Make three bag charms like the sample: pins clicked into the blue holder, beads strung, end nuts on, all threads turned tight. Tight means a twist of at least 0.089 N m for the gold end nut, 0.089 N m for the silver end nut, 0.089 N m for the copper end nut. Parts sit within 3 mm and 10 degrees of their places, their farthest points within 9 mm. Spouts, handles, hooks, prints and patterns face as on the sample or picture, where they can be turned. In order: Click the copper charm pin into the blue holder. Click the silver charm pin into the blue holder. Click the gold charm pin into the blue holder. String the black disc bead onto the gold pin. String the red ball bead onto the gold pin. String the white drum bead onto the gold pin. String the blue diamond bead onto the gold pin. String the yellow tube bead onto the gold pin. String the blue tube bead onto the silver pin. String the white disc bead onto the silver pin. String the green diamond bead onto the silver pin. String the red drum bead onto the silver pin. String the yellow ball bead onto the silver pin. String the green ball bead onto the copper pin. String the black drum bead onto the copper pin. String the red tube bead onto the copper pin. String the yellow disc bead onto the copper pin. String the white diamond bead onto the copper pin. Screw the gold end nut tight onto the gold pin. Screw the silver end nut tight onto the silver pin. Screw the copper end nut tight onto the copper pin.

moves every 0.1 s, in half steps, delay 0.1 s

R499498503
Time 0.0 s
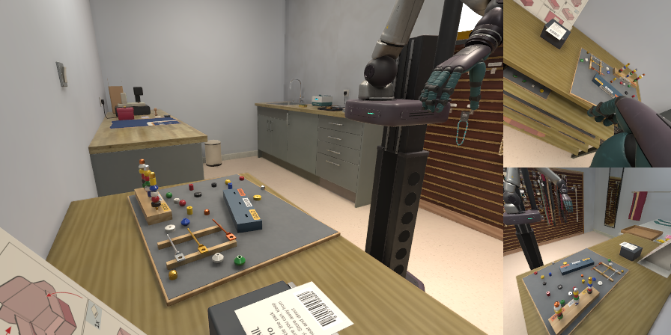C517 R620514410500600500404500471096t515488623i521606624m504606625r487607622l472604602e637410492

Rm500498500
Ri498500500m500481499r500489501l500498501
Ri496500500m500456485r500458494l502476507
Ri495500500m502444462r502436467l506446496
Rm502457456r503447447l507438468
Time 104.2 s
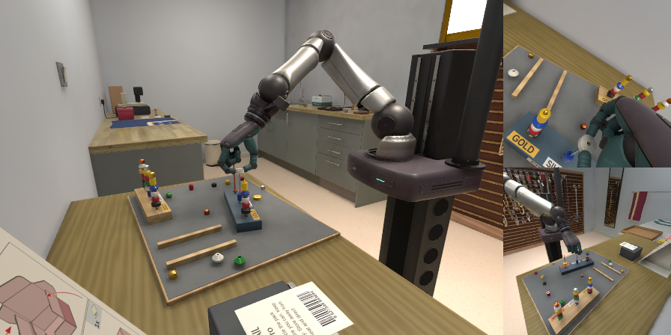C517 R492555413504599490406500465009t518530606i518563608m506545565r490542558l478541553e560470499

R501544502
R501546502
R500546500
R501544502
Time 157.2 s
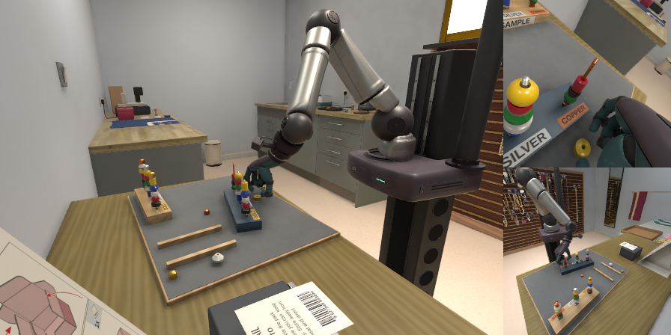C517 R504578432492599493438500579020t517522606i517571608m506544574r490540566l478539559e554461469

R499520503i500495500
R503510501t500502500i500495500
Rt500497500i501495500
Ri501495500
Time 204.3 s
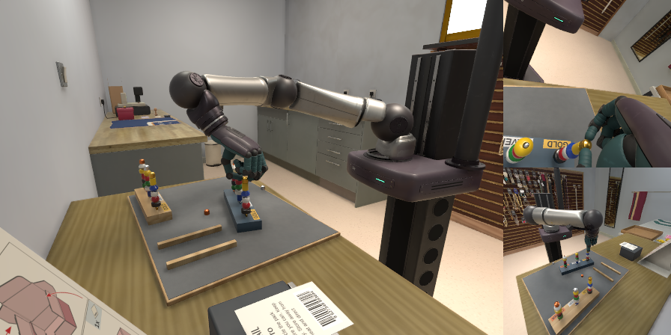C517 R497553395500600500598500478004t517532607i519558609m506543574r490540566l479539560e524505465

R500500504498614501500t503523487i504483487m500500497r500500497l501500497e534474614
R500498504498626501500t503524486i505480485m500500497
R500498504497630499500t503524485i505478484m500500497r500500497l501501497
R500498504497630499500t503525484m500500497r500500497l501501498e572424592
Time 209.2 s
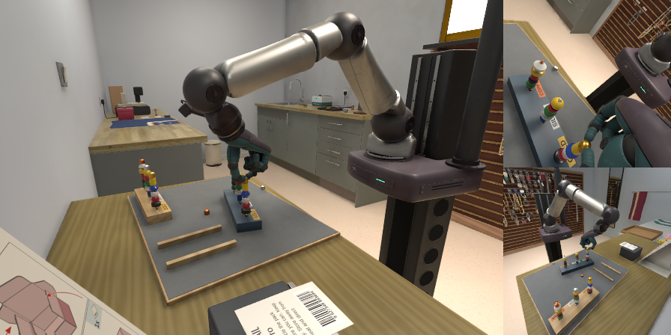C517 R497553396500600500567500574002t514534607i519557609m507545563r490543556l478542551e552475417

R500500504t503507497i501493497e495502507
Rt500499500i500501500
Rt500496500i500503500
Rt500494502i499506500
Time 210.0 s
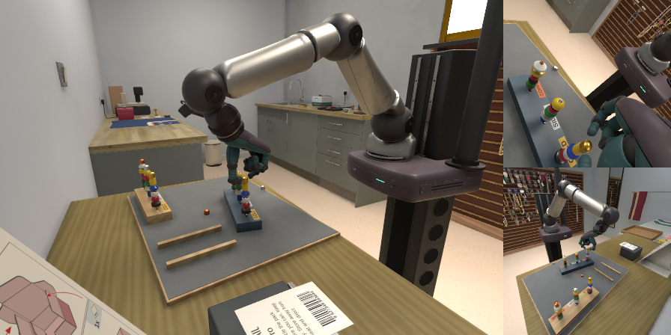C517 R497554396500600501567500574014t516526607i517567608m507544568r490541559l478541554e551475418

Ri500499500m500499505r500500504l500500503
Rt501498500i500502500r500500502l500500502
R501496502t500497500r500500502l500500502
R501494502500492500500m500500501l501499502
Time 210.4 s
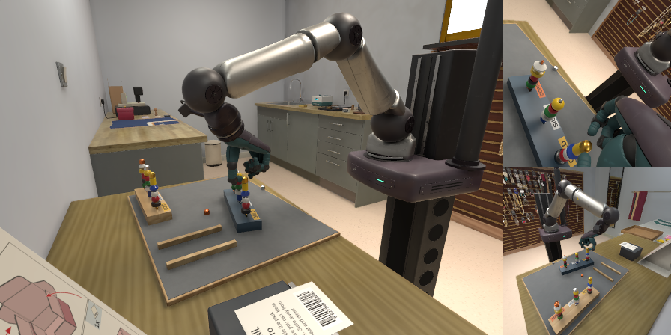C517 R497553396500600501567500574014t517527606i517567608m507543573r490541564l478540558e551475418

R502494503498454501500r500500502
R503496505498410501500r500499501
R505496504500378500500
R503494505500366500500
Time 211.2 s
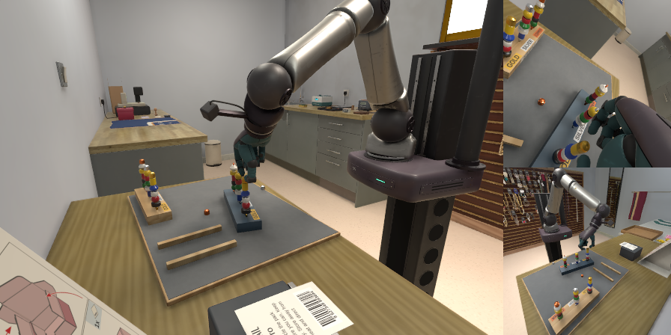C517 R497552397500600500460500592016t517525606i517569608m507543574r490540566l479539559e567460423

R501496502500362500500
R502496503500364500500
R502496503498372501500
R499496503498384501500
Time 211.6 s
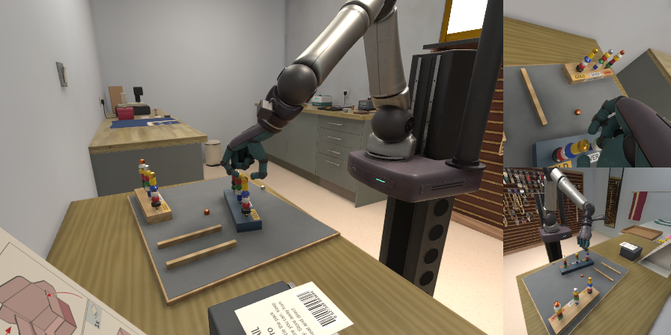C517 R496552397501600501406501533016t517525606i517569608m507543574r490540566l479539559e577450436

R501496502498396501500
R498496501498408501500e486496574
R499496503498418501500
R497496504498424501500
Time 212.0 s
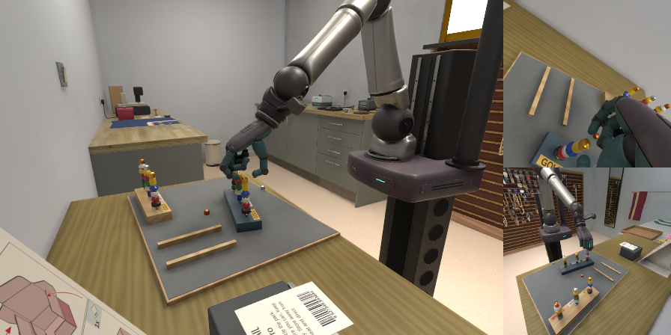C517 R497552396501600501404501471016t517525606i517569608m507543574r490540566l479539559e579448448

R497496504498424501500
R499496503498422501500e420550636
R498494501497420499500
R498492501497412499500
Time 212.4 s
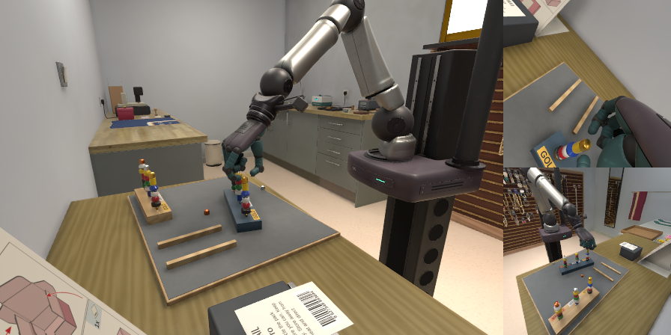C517 R496552396500600502427501431016t517525606i517569608m507543574r490540566l479539559e570452466

R498492501497398499500
R500488504496396500500
R501474511496424500500
R506466527498456501500
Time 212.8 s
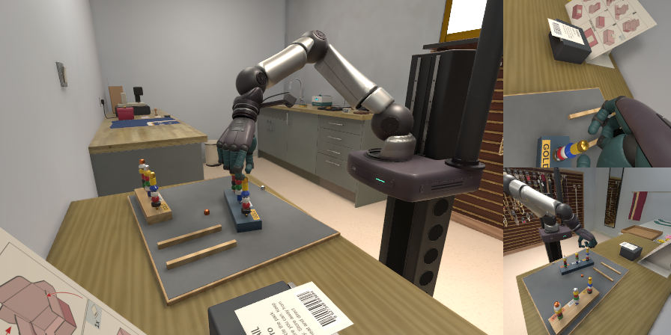C517 R496551396500600500477500403016t517525606i517569608m507543574r490540566l479539559e552471490

R515478556500474500500
R522500584502476499500
R526522604501474497500
R526532612500474500500
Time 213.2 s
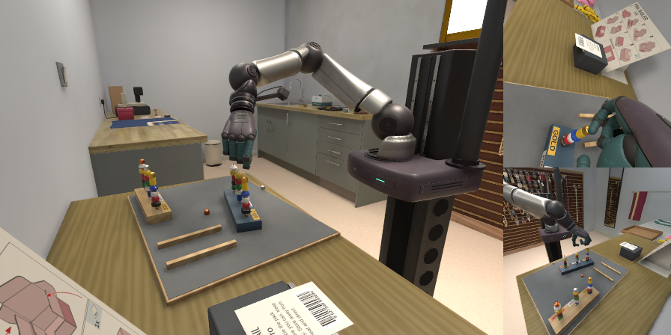C517 R498548407499600500496500400016t517525606i517569608m507543574r490540566l479539559e551479499

R526538612500474500500
R528538611500474500500
R528540611502472499500e533552567
R527544609502472499500
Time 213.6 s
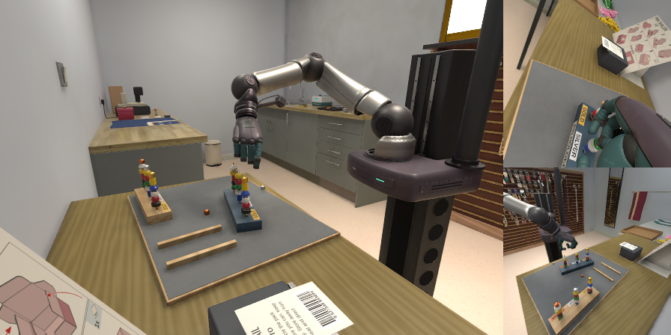C517 R503554426499600500512500401016t517525606i517569608m507543574r490540566l479539559e557486513

R525552603502472499500
R523562595502474499500
R521572578500474500500
R515576560500476500500
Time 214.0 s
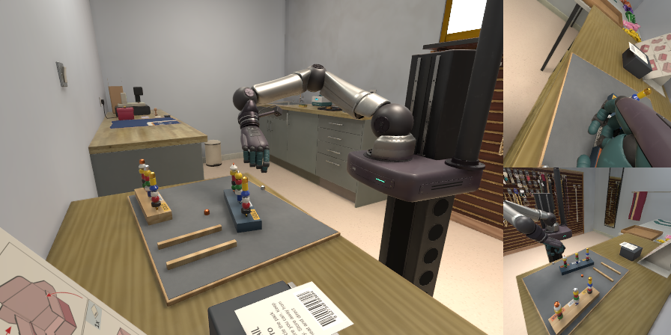C517 R507564444499600500528500404016t517525606i517569608m507543574r490540566l479539559e563495523

R512568537500480500500
R506554519502486499500
R504530507
R503512501
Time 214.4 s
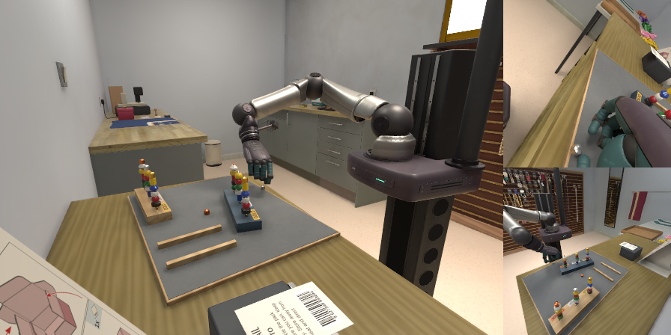C517 R508576451500600500539500408016t517525606i517569608m507543574r490540566l479539559e563503526

hold
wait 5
R503498498
hold
hold
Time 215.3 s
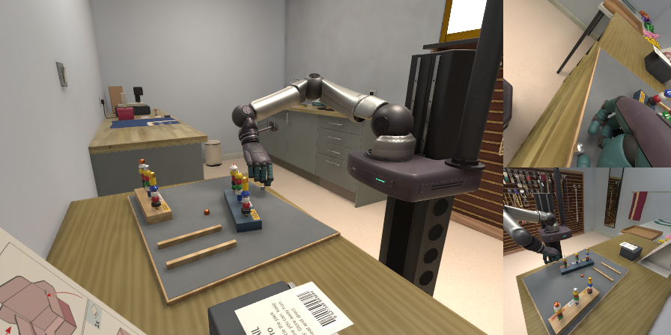C517 R508577451500600500539500408016t517525606i517569608m507543574r490540566l479539559e562503526

hold
R500514500t500505500i500495500
R500528500
R500532500i501495500
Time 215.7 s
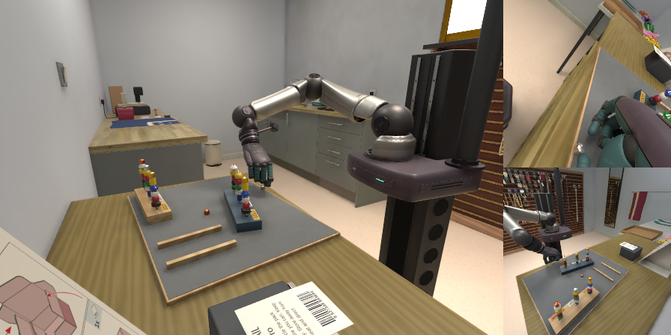C517 R508578451500600500539500408013t517526606i517567608m507543574r490540566l479539559e562503526

R503522501i501495500
R503510501t501501500i501495500
Rt500502500i500495500
Rt500503500i500495500
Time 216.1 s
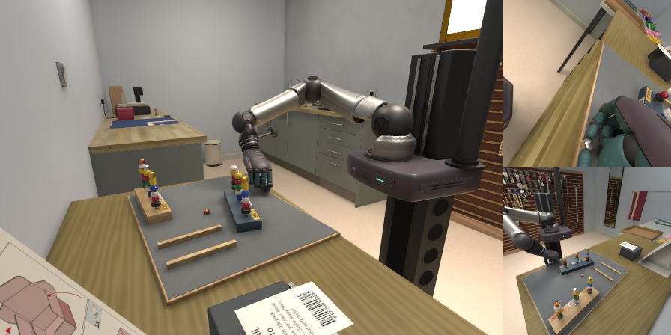C517 R508582451500600500539500408007t517530606i518560608m507543574r490540566l479539559e561506526

R502500499t500504500i500495500
Rt500499500i500499500
Rt501501499i501498498m500500499r500500499l500500499
Rt501503498i501497498m500500497r500500497l500500497
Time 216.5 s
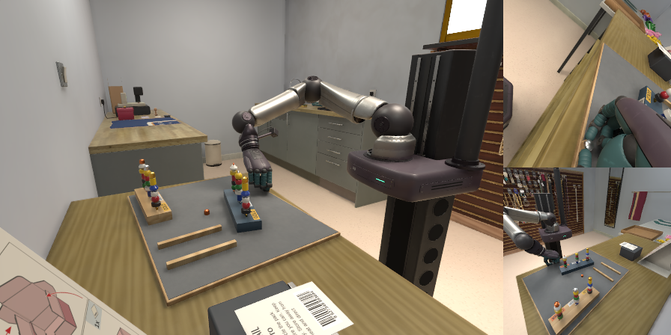C517 R508582451500600500539500408005t517531607i518558608m507543574r490540566l479539559e561506526

Rl501500497
Rt500504499i500496499m500500497r500500497
R502496499m500500497r500500497l501501498
R503478498500498500500m500500497l500500498e503498501
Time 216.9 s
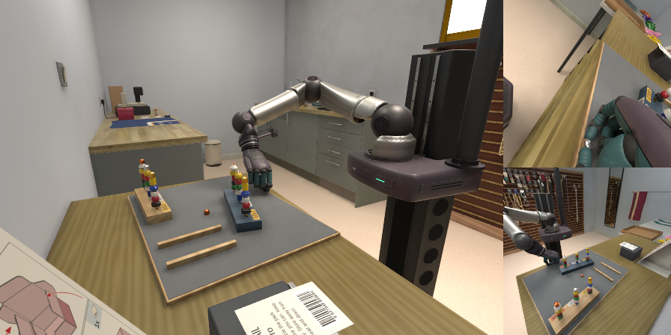C517 R508582451500600500539500408003t518533606i518558608m507543571r490540562l479539556e561506526

R502454495500494500500m500500497r500500497l500500498
R496424484500482500500i501495497m500500497r500501497l500500498
R490404469500470500500
R480400445500460500500m500501498l500501499
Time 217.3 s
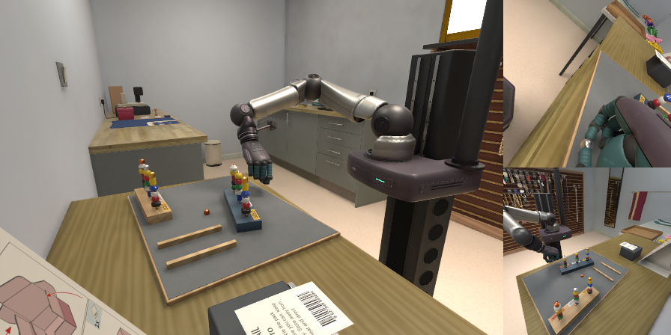C517 R508573450500600500545500411003t518533606i518558608m507543567r490540559l479539554e561504525

R472406426500456500500
R466418411500454500500m500501498r500501499l500501499
R463426401500454500500
R462436395500456500500e410500388
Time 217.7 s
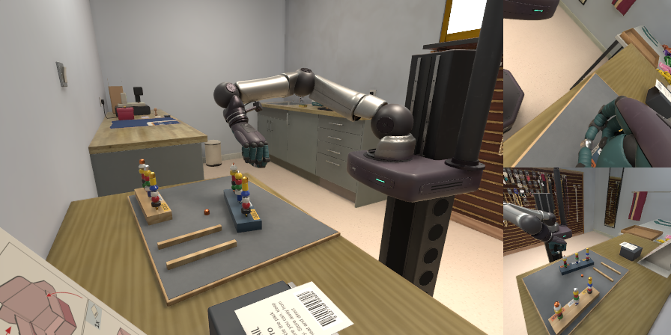C517 R502557437500600500567500426003t518533606i518558608m507544565r490541558l478541553e550499514

R461442393500456500500e415504378
R459458394500458500500e423510371
R463476401501460502500e432516371
R472504426501466502500
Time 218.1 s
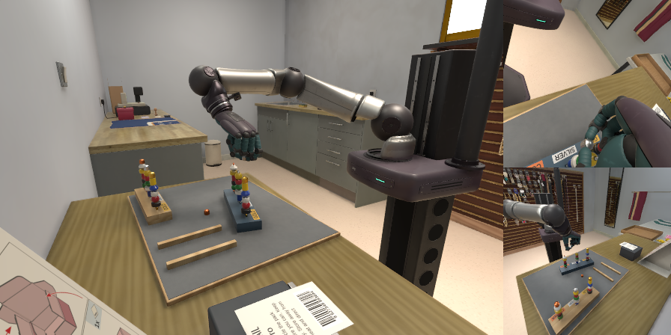C517 R495548418500600500584500446003t518533606i518558608m507545564r490542558l478541552e535499493

R485524453501474502500
R494524481
R500514496500494500500
hold
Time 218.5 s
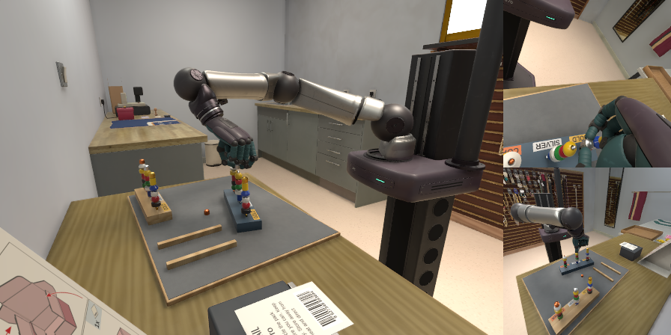C517 R492551410500600500591500458003t518533606i518558608m507545564r490542558l478541552e528502480

hold
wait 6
R500500509
R501504513
R501506513
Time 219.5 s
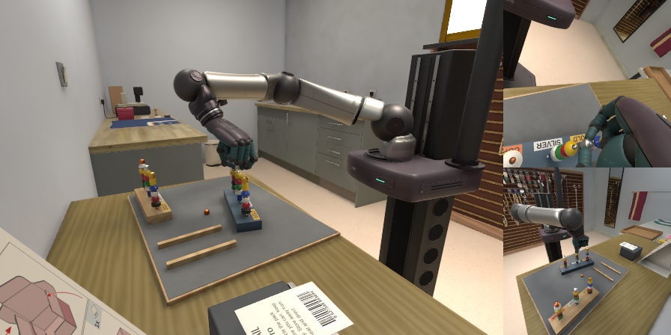C517 R492551410500600500591500459003t518533606i518558608m507545564r490542558l478541552e528503479

R500506509t499502498r499501500
R501506506
R502508503
R504508503
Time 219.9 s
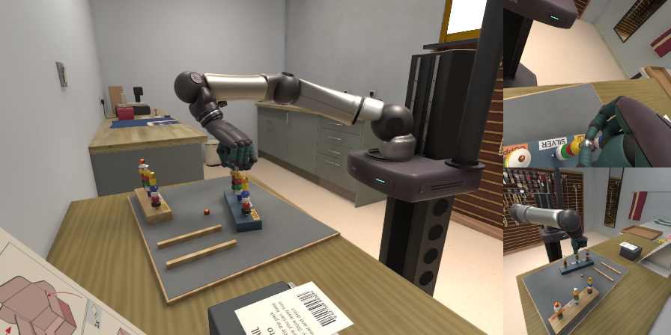C517 R491553412500600500591500459003t518533606i518558608m507545564r490542558l478541552e528503481

R505506502
R506506503
hold
hold
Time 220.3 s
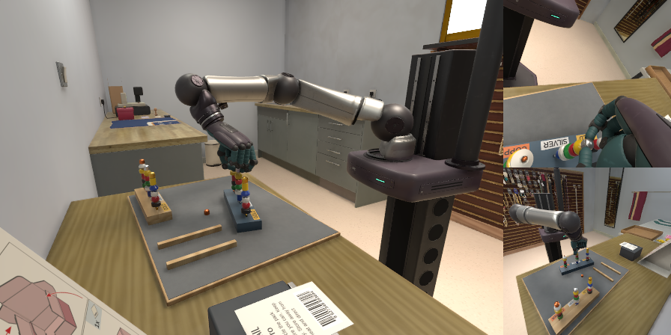C517 R492554413500600500591500459003t518533606i518558608m507545564r490542558l478541552e528504481

hold
R501500502500544500500
R499500503500590500500
R498500505498622501500e560464606
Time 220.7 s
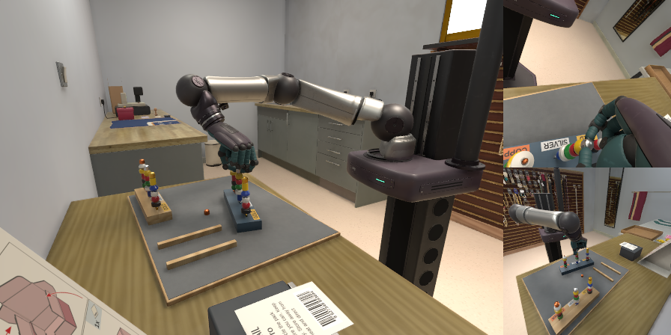C517 R492554412500600500589500454003t518533606i518558608m507545564r490542558l478541552e529503483

R498498505498632501500
R499498503498634501500
R499498503498634501500e596406561
R500498504498634501500
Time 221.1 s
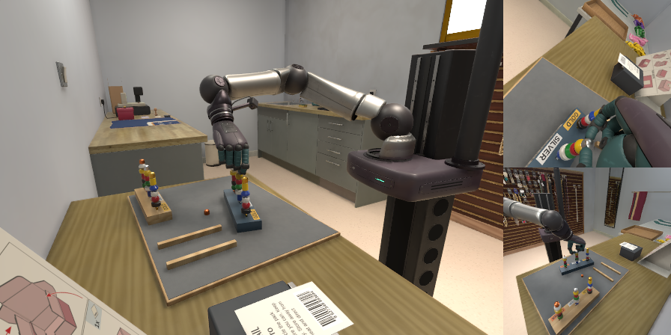C517 R491554413500600501533501406003t517533606i518558608m507545564r490542558l478541552e540494500

R500500504498634501500
R502500503498630501500
R505502504498626501500
R505500504499608503500
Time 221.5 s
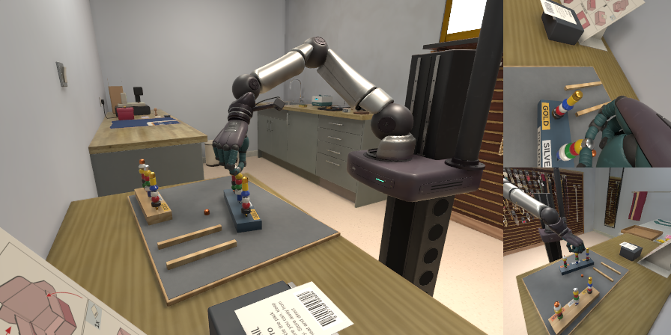C517 R491555414501600501455501411003t517533606i518558608m507545564r490542558l478541552e558471498

R503498505499588503500
R501496506499572503500e564436361
R501496506499566503500
R503496505501564502500
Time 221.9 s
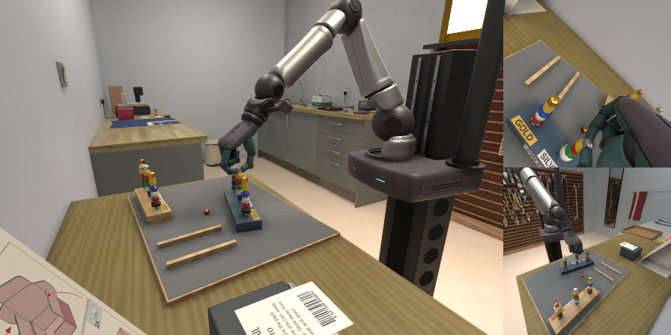C517 R491555414501600500414501449002t517534605i518558607m507545564r490542558l478541552e572451471

R504496503501564502500
R504496503501566502500e529490417
R502496503501566502500
R502498503500578500500
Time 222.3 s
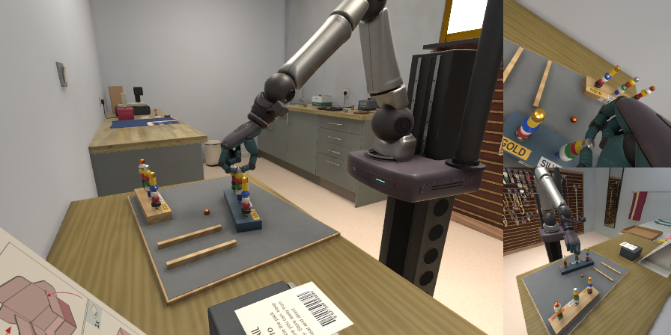C517 R492555414501600500401500486003t517534606i518558607m507545564r490542558l478541552e580447452

R502498503500600500500
R504498503501620502500
R505498502501630502500
R507498501501634502500
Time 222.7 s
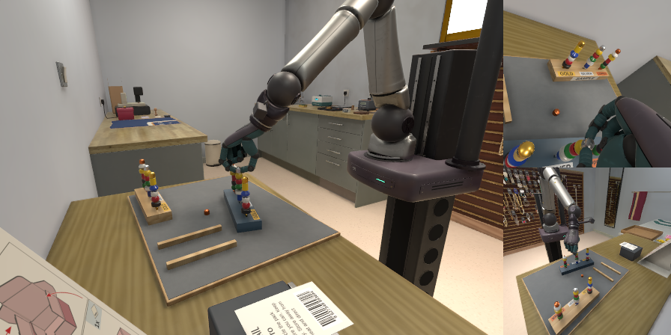C517 R492555415501600500409501540003t517534606i518558608m507545564r490542558l478541552e579449442

R506498499500634500500
R506498499499634498500
R506498499499634498500e423562449
R505500497499634498500
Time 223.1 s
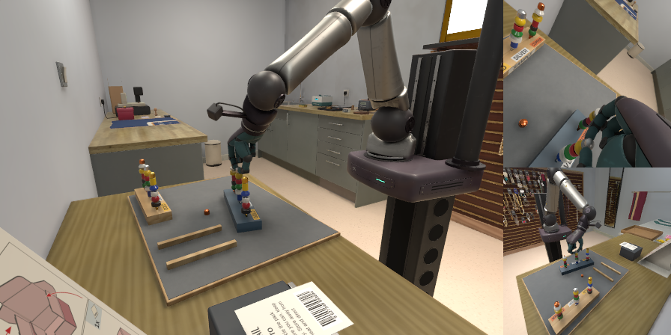C517 R492554415499600500466500594003t517533606i518558608m507545564r490542558l478541552e569456429

R505500497499634498500
R503500496497632499500
R503500496497632499500
R501498497496610497500
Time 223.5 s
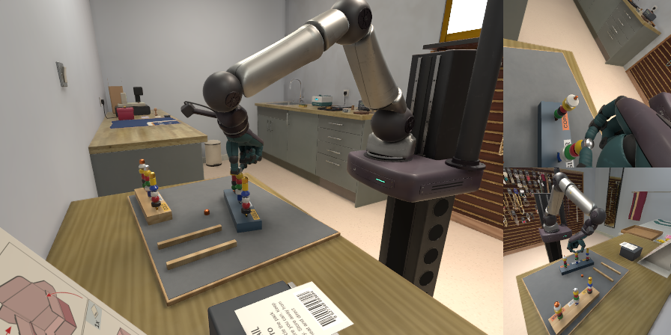C517 R493554414499600501544500590003t517533606i518558608m507545564r490542558l478541552e556467423

R500498500496566497500
R501498502496528497500
hold
hold
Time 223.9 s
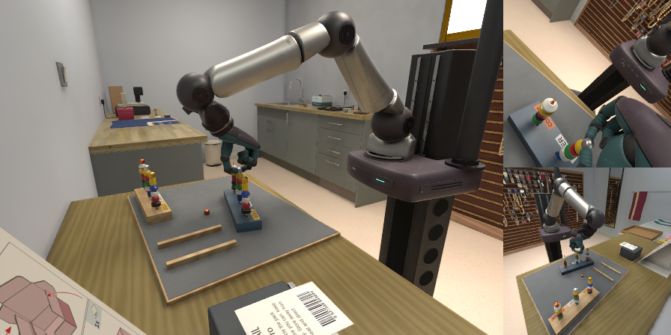C517 R493554413500600501581500559003t517533606i518558608m507545564r490542558l478541552e550473423

hold
R501492502t500501500i501497499
R501486502500492500500t500499500i500499500
R502486503500456500500t500498500i500502500e516484500
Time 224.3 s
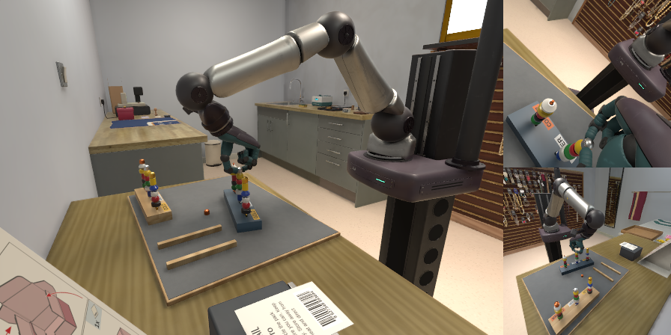C517 R493554413500600500581500558003t517533607i518558609m507545564r490542558l478541552e550473424

R500490504501416502500t500496501i499504499e536466498
R500496504500386500500t500493501i499508499m500499503r500500502l500500502e554452502
R500498504500374500500t500496500m500499506
R500498504500372500500t500499499m500499507r501497504l501499505
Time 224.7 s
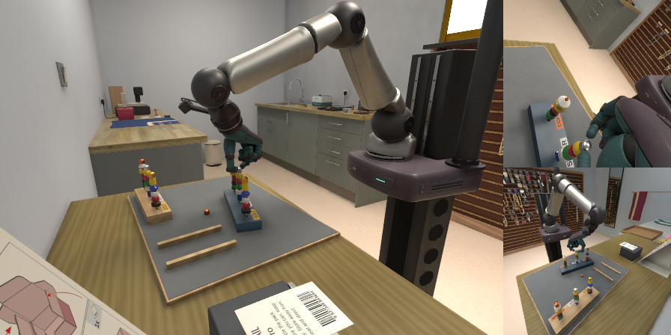C517 R493553414500600500544500590011t517528607i518564608m507544566r490542559l478541553e555468424

R500498504501370502500i500501500m499500506r500498504l501499504
R500498504501370502500m499500504r500500502l500500503
R500498504501370502500r500500502l500500502
R499498503500372500500m500500502r500500502
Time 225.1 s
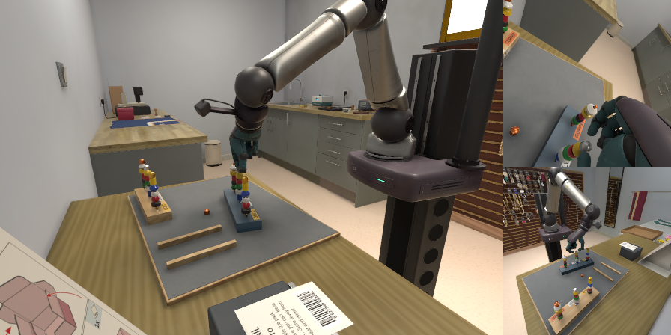C517 R492553414500600500468500595012t517528606i517566608m506543573r490541562l478540557e567457428

R499500503500372500500r500500502
R501500502500372500500r500500502l500500501
R502500503499374503500r500500502e542472575
R501498502499386503500l501499501
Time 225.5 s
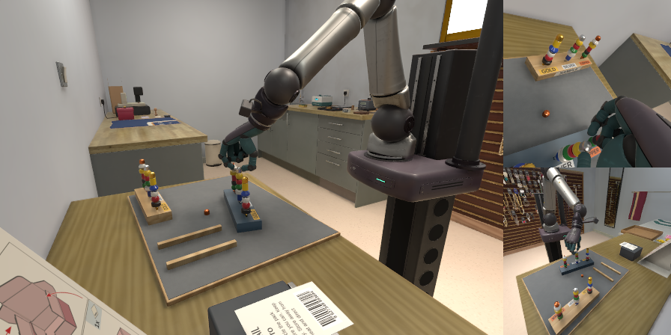C517 R492553414501600500411501545012t517528606i517566608m506543574r490541565l478540559e578449439

R501498502498400501500
R501498502498412501500
R499498503498422501500
R497498504498428501500
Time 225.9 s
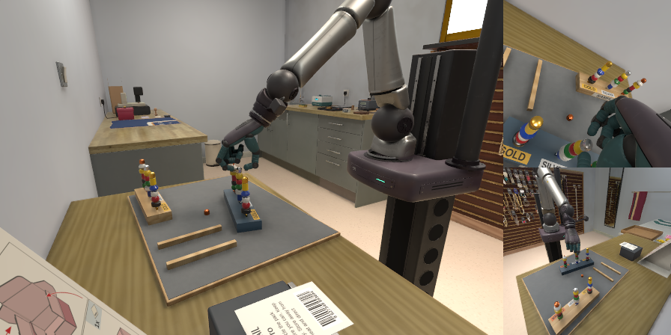C517 R492553414501600501401501486012t517528606i517566608m506543574r490540566l479539560e581447451

R497498504498430501500e464518596
R499498503498428501500e457526604
R500498500498422501500
R502498499498414501500
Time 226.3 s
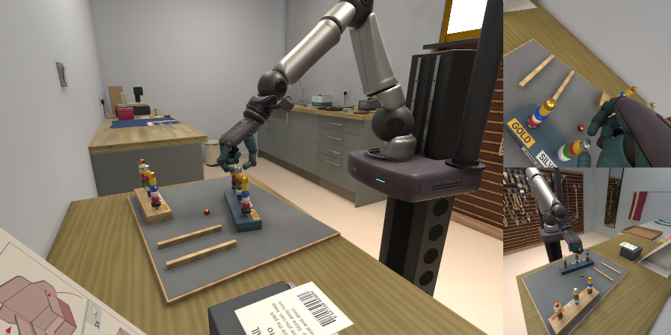C517 R492553414500600501416501446012t517528606i517566608m506543574r490540566l479539560e576449466

R500496500498404501500
R500494500498390501500
R500496500497380499500
R500498500499372498500
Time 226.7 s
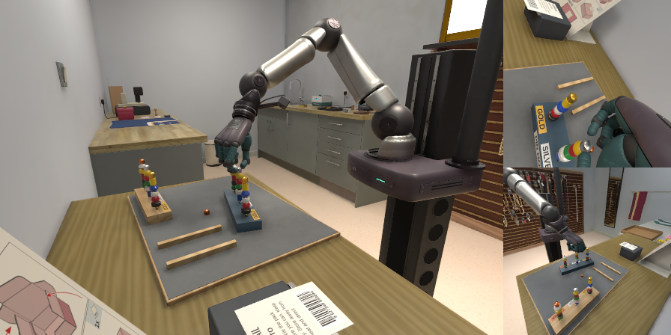C517 R492553413500600501461500408012t517528606i517566608m506543574r490540566l479539560e563463490

R503500501500372500500
R504500500500370500500
R506502499500370500500
R505502497502370499500
